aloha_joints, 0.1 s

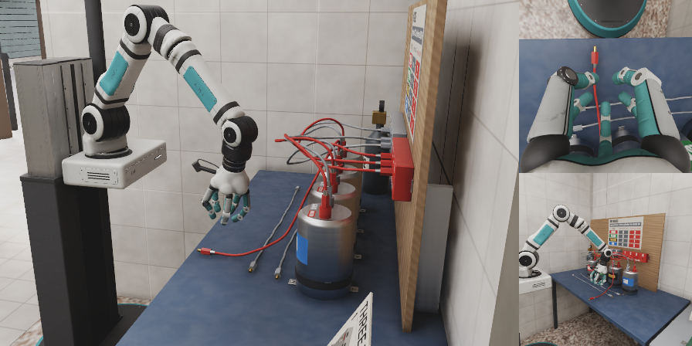R joints 23 30 104 4 63 -61, 490 -164 126, -23 17 -96, 81 58 -9, 44, tips 0 -30 147, 29 -9 147, 18 24 147, -17 24 147, -29 -9 147. Torso joints 605. Base. Camera 868 -1380 635, -21 93 -29, 97 23 0
[0.404, 0.521, 1.812, 0.078, 1.093, -1.056, 0.28, 0.000, -0.030, 0.147, 0.029, -0.009, 0.147, 0.018, 0.024, 0.147, -0.017, 0.024, 0.147, -0.029, -0.009, 0.147, 0.605, 0.000, 0.000, 0.000]

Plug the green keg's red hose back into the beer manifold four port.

[0.394, 0.599, 1.715, 0.095, 1.140, -0.812, 0.28, 0.000, -0.030, 0.147, 0.029, -0.009, 0.147, 0.017, 0.025, 0.147, -0.018, 0.025, 0.147, -0.029, -0.009, 0.147, 0.605, 0.000, 0.000, 0.000]
